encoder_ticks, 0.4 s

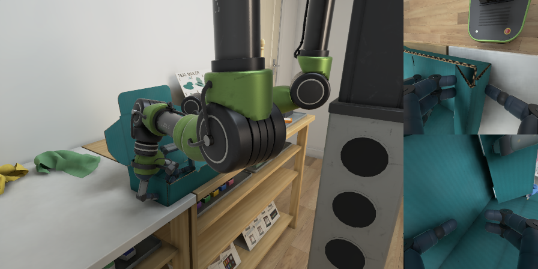R joints -22 -7 92 1 -83 -41, 435 -13 24, 32 59 -74, 34 66 67, 42, tips 0 -30 129, 12 29 131, -12 29 131. L joints -20 -14 102 -14 -94 -71, 352 93 29, 0 -42 -91, 1 91 -42, 42, tips 0 30 129, 12 -29 130, -12 -29 131. Torso joints 757. Base. Camera -161 576 436, 58 -75 -32, -79 -61 -1
1801,1973,3094,2058,1099,1585,42,0,-30,129,12,29,131,-12,29,131,1823,1892,3214,1884,983,1239,42,0,30,129,12,-29,130,-12,-29,131,757,0,0,2048

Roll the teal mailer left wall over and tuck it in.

1805,1971,3077,2070,1123,1581,59,0,-48,134,12,29,131,-12,29,131,1827,1893,3209,1884,985,1235,38,0,26,129,12,-25,130,-12,-27,130,756,0,0,2048
